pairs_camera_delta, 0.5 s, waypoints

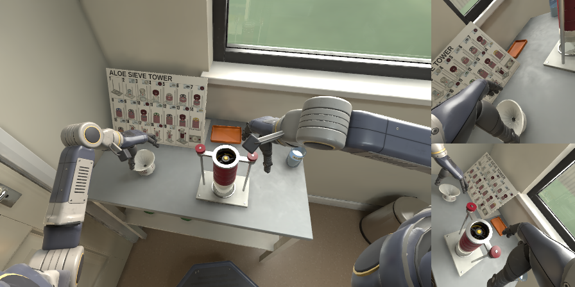R 108 20 515, -1 62 78, -34 -74 58, 96, tips 14 -13 122, 23 102 125, 6 102 125, -10 41 66, -21 39 60. L -257 43 693, 0 62 78, -55 65 -52, 96, tips 15 12 123, 21 -106 124, 4 -106 125, -13 -107 122, -28 -104 102. Base. Head -5 52. Camera 683, 0 -62 -78

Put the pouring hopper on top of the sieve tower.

R: position x=+84 y=-12 z=+45 rotation rx=-1.2 ry=-5.0 rz=+15.0 thumb thumb_x=+1 thumb_y=+4 thumb_z=+2 index index_x=+0 index_y=+0 index_z=+0 middle middle_x=+0 middle_y=+0 middle_z=+0 ring ring_x=+0 ring_y=+0 ring_z=+0 little little_x=+0 little_y=+0 little_z=+0 | L: position x=-11 y=+10 z=+11 rotation rx=+0.4 ry=-2.1 rz=-2.8 thumb thumb_x=+0 thumb_y=+0 thumb_z=+1 middle middle_x=+0 middle_y=+0 middle_z=+0 ring ring_x=+0 ring_y=+1 ring_z=+0 little little_x=+0 little_y=+0 little_z=+0 | base forward=+0 left=+0 turn_left=+0.1
